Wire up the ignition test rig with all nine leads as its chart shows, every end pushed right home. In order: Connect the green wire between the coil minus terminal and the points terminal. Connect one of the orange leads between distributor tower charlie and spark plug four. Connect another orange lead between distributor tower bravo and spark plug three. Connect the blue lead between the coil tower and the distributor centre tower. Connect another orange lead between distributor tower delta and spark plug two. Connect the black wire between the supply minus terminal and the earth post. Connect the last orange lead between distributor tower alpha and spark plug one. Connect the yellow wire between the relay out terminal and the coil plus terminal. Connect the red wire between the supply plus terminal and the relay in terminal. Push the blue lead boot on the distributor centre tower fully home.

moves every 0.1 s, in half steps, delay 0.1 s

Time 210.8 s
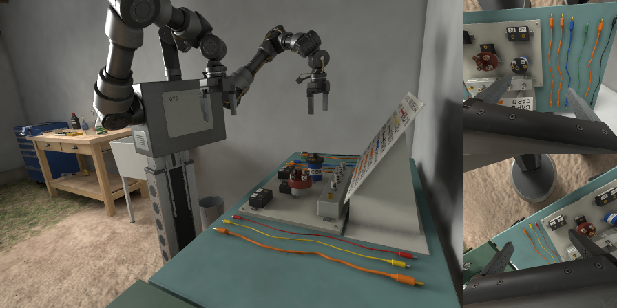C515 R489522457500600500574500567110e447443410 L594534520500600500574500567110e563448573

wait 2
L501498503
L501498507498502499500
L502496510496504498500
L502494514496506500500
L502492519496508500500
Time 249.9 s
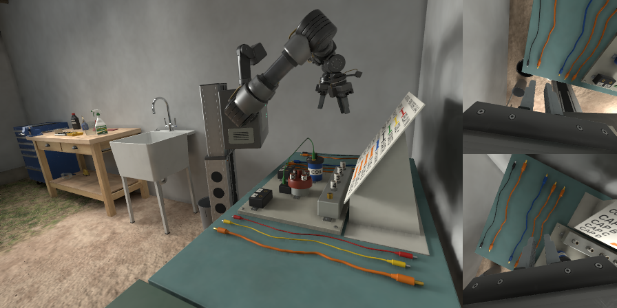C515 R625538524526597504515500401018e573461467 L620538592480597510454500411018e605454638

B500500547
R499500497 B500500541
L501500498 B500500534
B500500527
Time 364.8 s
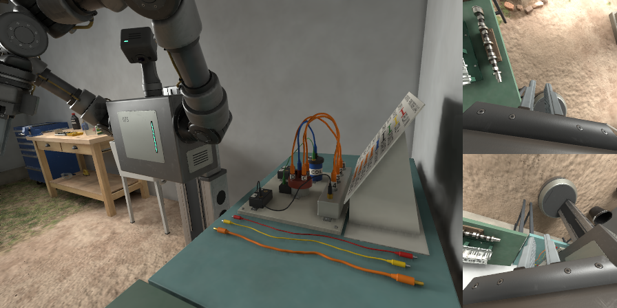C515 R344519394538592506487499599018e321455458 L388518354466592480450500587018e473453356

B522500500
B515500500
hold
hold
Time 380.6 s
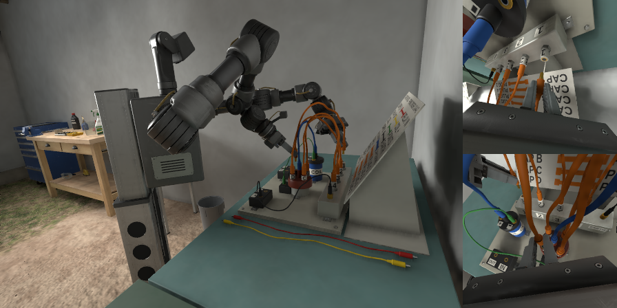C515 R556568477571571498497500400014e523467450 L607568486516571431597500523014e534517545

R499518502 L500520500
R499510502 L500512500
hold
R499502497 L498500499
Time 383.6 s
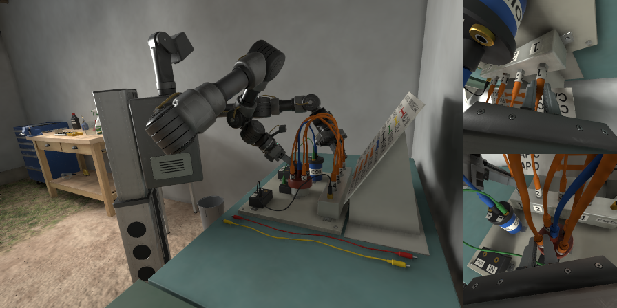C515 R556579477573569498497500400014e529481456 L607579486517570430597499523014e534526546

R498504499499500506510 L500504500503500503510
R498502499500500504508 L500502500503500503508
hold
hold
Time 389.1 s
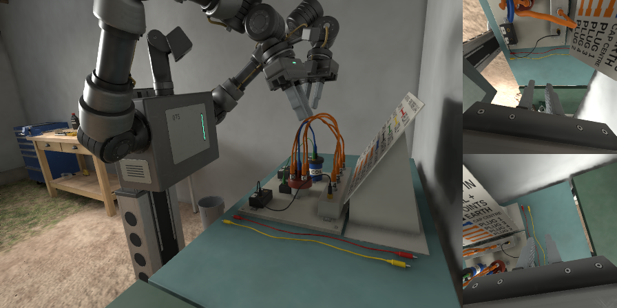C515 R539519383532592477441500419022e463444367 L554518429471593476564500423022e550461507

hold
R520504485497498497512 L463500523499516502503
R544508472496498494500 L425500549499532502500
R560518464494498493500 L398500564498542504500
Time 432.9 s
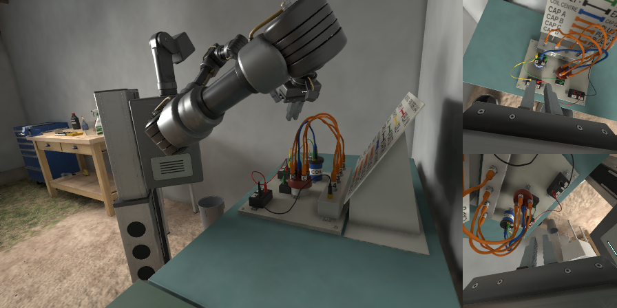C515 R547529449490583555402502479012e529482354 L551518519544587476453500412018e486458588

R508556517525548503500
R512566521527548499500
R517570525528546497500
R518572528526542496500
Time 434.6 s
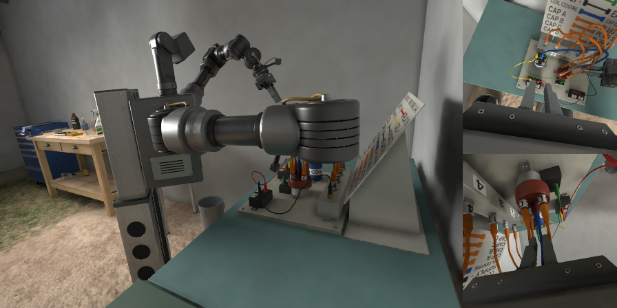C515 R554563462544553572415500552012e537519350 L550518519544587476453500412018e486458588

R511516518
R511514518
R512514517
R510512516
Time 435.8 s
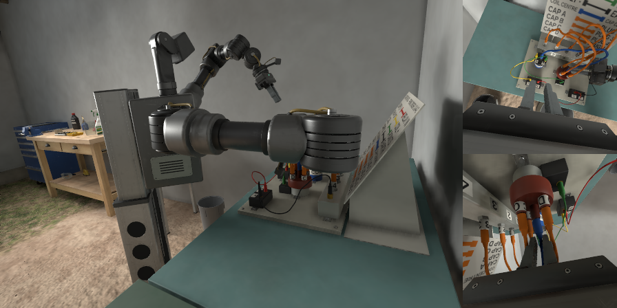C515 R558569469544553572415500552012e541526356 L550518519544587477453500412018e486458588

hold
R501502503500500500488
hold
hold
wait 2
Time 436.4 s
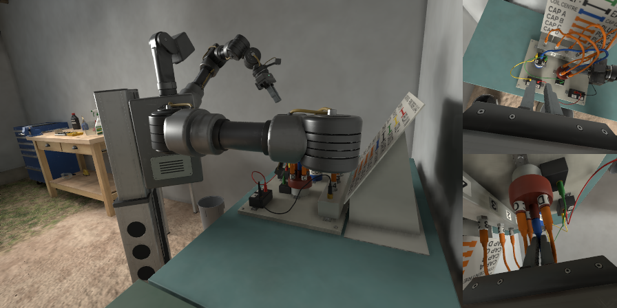C515 R558569470544553572415500552006e541526356 L550518519544587477453500412018e486458588

R502502501
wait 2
R502506501
R502510501
R502512501
R502514501
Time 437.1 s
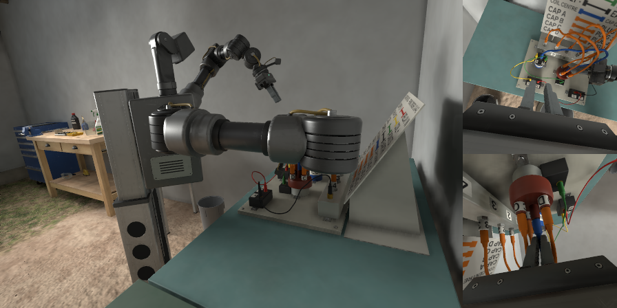C515 R558570469545553572415500552006e541527356 L550518519544587477453500412018e486458588

R501516503
R501518503
R501516503497500501500
R502516501
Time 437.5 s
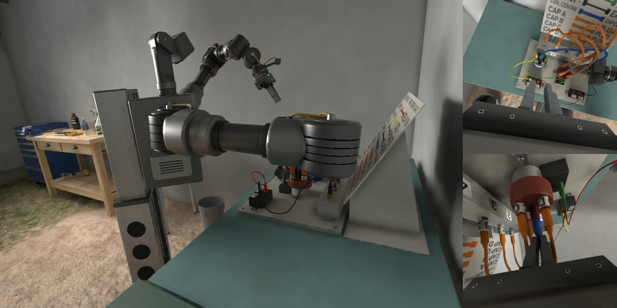C515 R558570469545552573415500553006e540528356 L550518519544586477453500412018e486458588

hold
hold
hold
R502510501
R502504501497500503510
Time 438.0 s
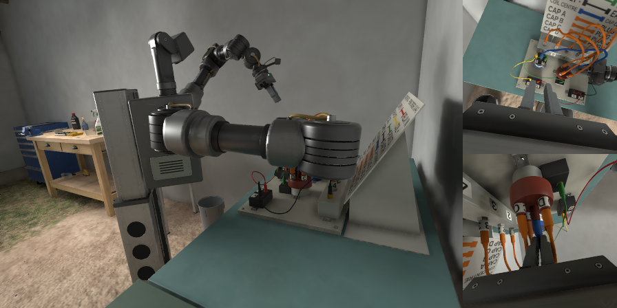C515 R558570469545551573415500553006e540529355 L550518519544586477453500412018e486458588

R502504501497500503507
hold
hold
R498500499
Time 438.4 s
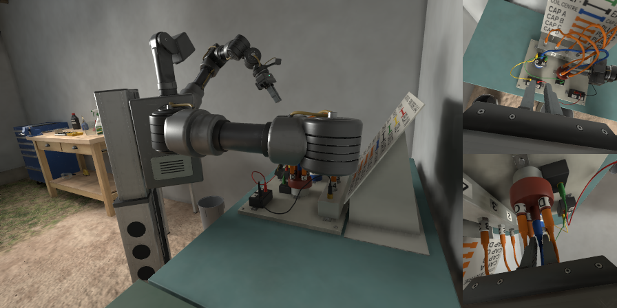C515 R558570469545553572415500553013e541527356 L551518519544587476453500412018e486458588

R496496494
R492492488
R489488482
R486482478 L498500499
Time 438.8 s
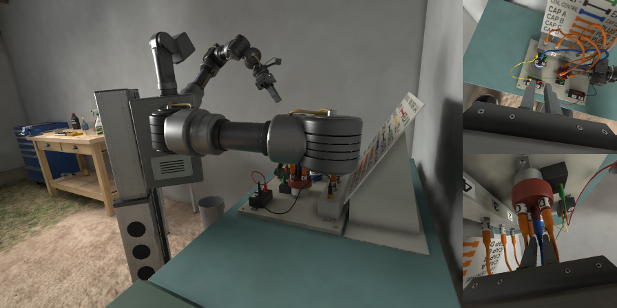C515 R557569468545553572415500553013e540526355 L551518519544587476453500412018e486458588

R484482477
R487482481
R491486487
R495490491
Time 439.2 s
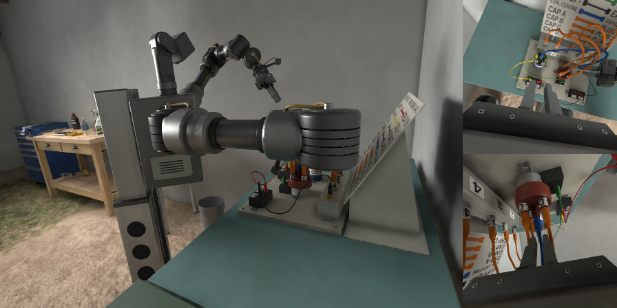C515 R554566463545553572415500553013e538523351 L550518519544587476453500412018e486458588

hold
hold
R500500500
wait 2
R494474489495488502500
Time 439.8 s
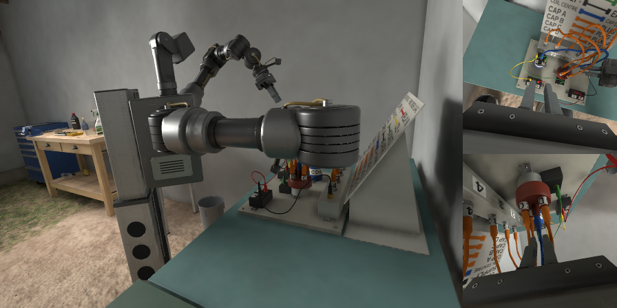C515 R554565463545553572415500553013e537521350 L550518519544587476453500412018e486458588

R487448476489478504527
R480426467486470507500e463416461
R475418462481466507500
R475408458477466507500
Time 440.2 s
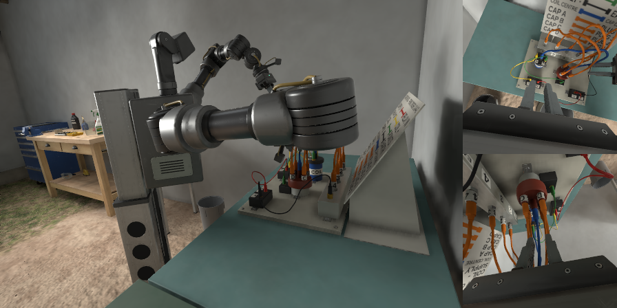C515 R551554458531560574408501539030e533512345 L550518519544587476453500412018e486458588

R475402458474466508500
R471394458473468507500
R465390460473470507500
R465400466475476506500e471414515
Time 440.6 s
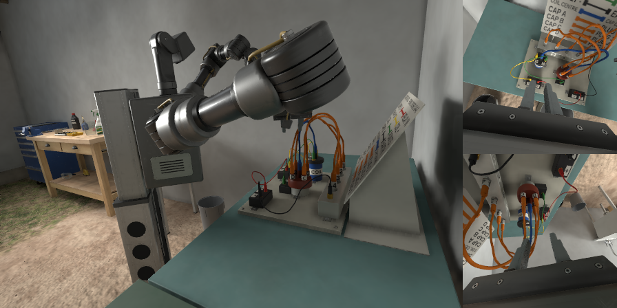C515 R546534449512573567401501516040e526495342 L551518519544587477453500412018e486458588

R470414475478480505500e478424523
R477440483484488501500
R484460491488492501500
R494480495
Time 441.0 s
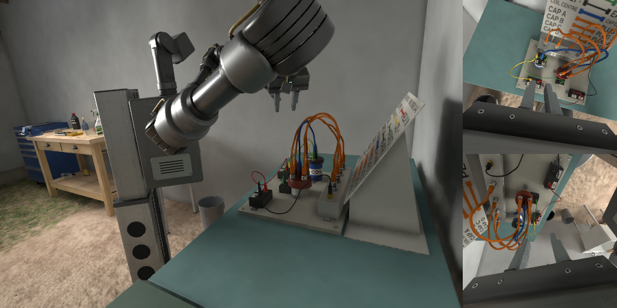C515 R540519444503582557400501505040e521480345 L550518519544587476453500412018e486458588

hold
R500498500
hold
hold
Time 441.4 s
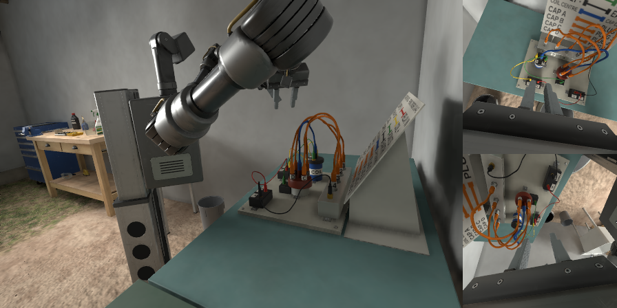C515 R540517444502583556400500503040e520478346 L550518519544587477453500412018e486458588

hold
hold
hold
hold
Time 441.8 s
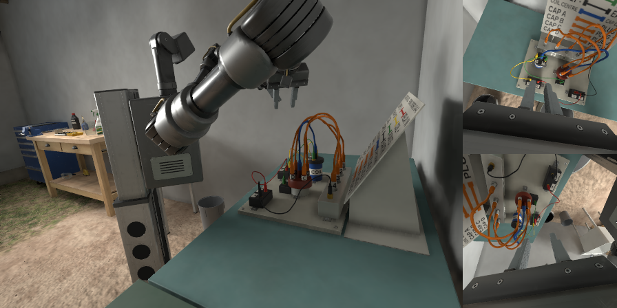C515 R540517444502583556400500503040e520478346 L550518519544587476453500412018e486458588

hold
hold
hold
hold
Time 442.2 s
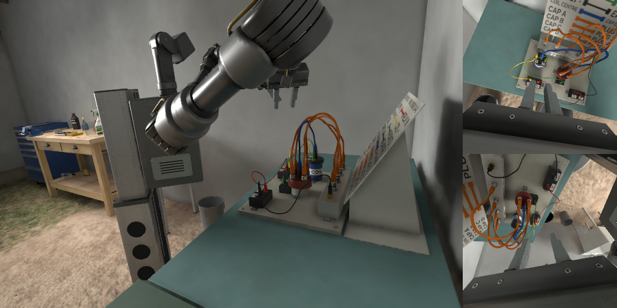C515 R540517444502583556400500503040e520478346 L550518519544587476453500412018e486458588

done
